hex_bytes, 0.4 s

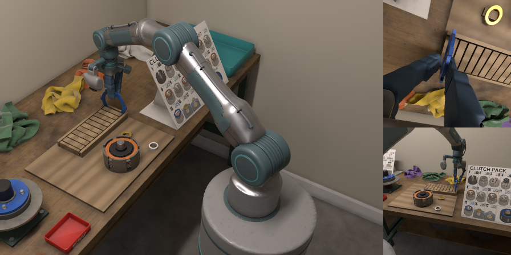R -262 996 1342, 0 100 0, -50 0 -87, 14. Base. Camera 1108, 3 65 76, 100 -5 0

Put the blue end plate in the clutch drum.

80A7F5806800800800FFF800800800
